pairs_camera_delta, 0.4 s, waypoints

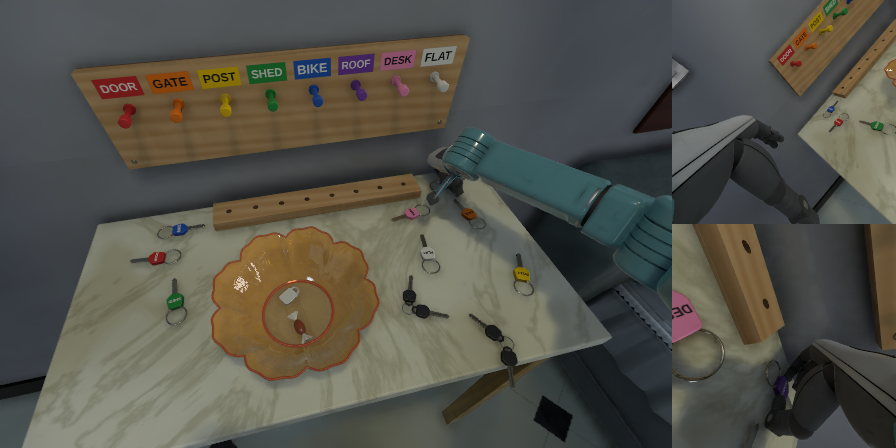R 262 -93 750, 45 46 77, -33 -71 62, 13, tips 17 26 106, 18 65 107, 6 44 74. L -467 39 316, 0 66 75, 7 75 -66, 96, tips 15 12 123, 21 -106 124, 4 -106 125. Base. Head -13 49. Camera 504, 0 -66 -75

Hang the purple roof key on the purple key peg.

R: position x=+0 y=-3 z=-5 rotation rx=-0.2 ry=+0.1 rz=+0.0 grip=-4 thumb thumb_x=+0 thumb_y=+2 thumb_z=-1 index index_x=+0 index_y=-2 index_z=-1 middle middle_x=+0 middle_y=+0 middle_z=-5 | L: position x=+0 y=-1 z=+0 | base forward=+0 left=+0 turn_left=+0.0
